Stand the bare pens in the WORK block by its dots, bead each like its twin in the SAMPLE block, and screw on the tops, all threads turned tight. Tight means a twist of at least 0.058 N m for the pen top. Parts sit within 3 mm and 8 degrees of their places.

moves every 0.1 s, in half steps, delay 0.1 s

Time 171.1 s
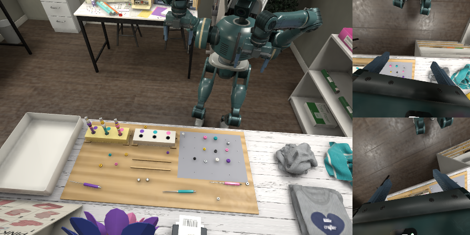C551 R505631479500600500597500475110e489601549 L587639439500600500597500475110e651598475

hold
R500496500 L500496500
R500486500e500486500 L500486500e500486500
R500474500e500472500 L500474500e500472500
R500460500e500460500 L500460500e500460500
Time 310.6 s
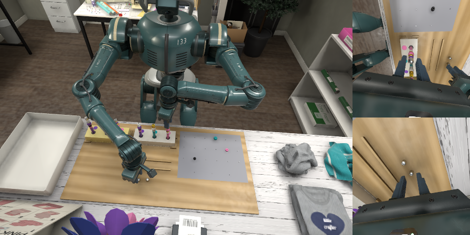C551 R466701333500600500468500405028e417635389 L496673381500600500470500405026e571626381

L500500500500500500484
hold
hold
hold
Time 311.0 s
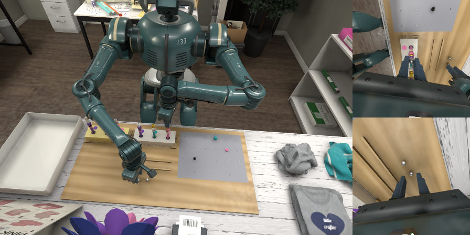C551 R466701333500600500468500405028e417635389 L496673381500600500470500404013e571626381

L500500500500508500500
L500502500500550500495
L500504500498594500504
L500504500498618500500
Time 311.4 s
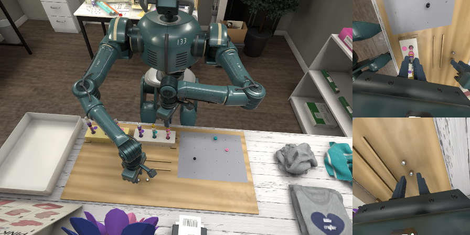C551 R465701333500600500468500405028e417635389 L496673381499600500440500420013e571626381

L500506500498624500500
L500506500500624500500
L500506500500622500500
L500506500498622500500
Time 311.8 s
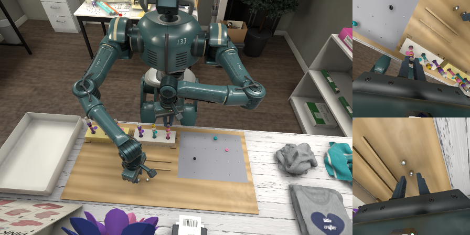C551 R465701333500600500468500405028e417635389 L496673381500600500401500486013e571626381

L502506500498622500500
L502506500498624500500
L502506500500622500500
L500506500500624500500
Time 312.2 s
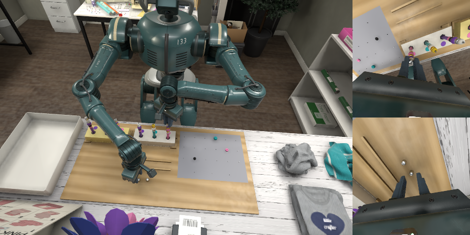C551 R465701333500600500468500405028e417635389 L496673381499600500427500568013e571625381

L500506500500622500500
L500506500498622500500
L502506500498624500500
L502506500498622500500
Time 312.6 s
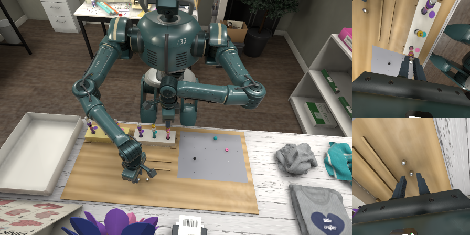C551 R466701333500600500468500405028e417635389 L496673381499600500517500598013e571625381

L502506500500624500500
L500506500500624500500e502494500
L500506500500622500500
L500506500498622500500
